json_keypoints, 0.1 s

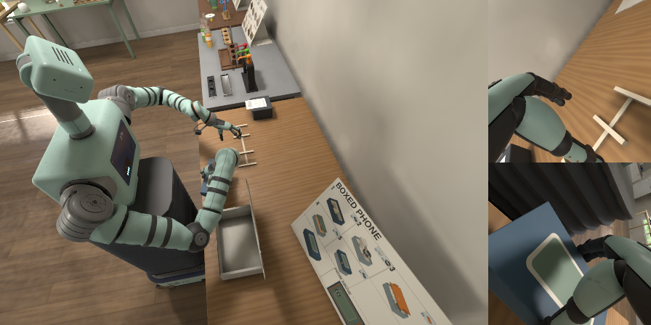R 346 34 873, 12 23 -97, -95 30 -5, 81, tips 14 -14 101, 18 93 102, 4 91 105. L 441 216 908, 20 -5 -98, -94 25 -21, 78, tips 12 6 105, 18 -84 106, 4 -85 105. Base. Camera 452 -545 1692, 3 61 -79, 98 -16 -9
{"right": {"points": [331.8, 6.5, 988.6, 394.0, 18.8, 874.9, 298.0, 48.7, 870.2], "thumb": [13.5, -13.9, 101.5], "index": [18.0, 92.8, 101.6], "middle": [3.7, 91.1, 105.4]}, "left": {"points": [417.0, 221.9, 1024.9, 395.1, 228.0, 897.3, 487.6, 203.3, 917.8], "thumb": [12.4, 6.0, 104.5], "index": [17.6, -84.2, 105.8], "middle": [3.6, -84.7, 105.4]}, "base": [0.0, 0.0, 0.000]}

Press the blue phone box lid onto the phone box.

{"right": {"points": [321.8, -12.1, 1002.4, 382.8, -13.6, 888.0, 298.3, 36.4, 884.5], "thumb": [12.7, -0.9, 104.5], "index": [17.0, 81.2, 105.3], "middle": [3.4, 83.1, 106.5]}, "left": {"points": [417.1, 222.0, 1024.6, 395.4, 228.1, 897.1, 487.3, 203.6, 917.3], "thumb": [12.3, 6.1, 105.0], "middle": [3.2, -85.4, 105.4]}, "base": [0.0, -0.1, 0.000]}
